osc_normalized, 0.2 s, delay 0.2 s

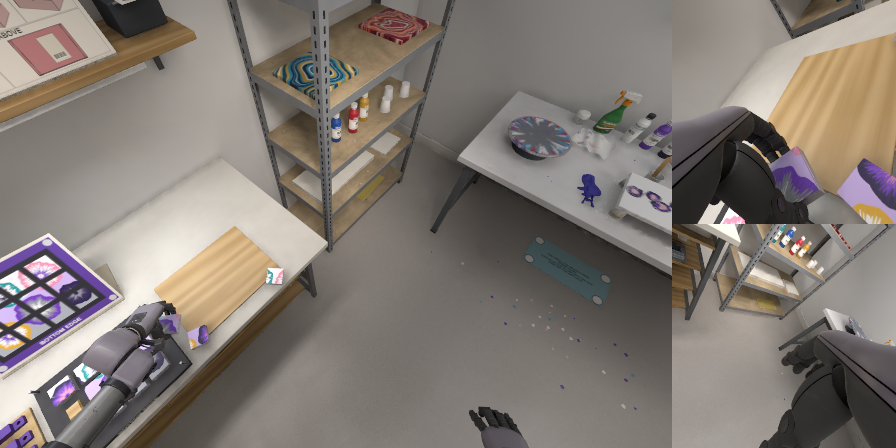R 213 -319 182, 0 -16 -99, 98 18 -3, 96, tips 15 -12 123, 26 105 124, 5 106 125, -16 106 122, -40 102 103. L 316 544 86, 0 0 -100, -93 -37 0, 50, tips 15 -13 124, 23 -78 125, 5 -78 125, -12 -43 56, -28 -40 51. Base. Camera 228 14 956, 52 11 -85, 21 -98 0

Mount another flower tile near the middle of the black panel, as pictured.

[0.000, 0.000, 0.000, 0.000, 0.000, 0.000, -1.00, 0.000, 0.000, 0.000, 0.000, 0.000, 0.000, 0.000, 0.000, 0.000, 0.000, 0.000, 0.000, 0.000, 0.000, 0.000, -0.266, 0.202, 0.002, -0.001, 0.001, 0.338, 0.27, 0.000, 0.000, 0.000, 0.000, 0.000, 0.000, 0.000, 0.000, 0.000, 0.000, 0.000, 0.000, 0.000, 0.000, 0.000, 0.000, 0.000, 0.000]
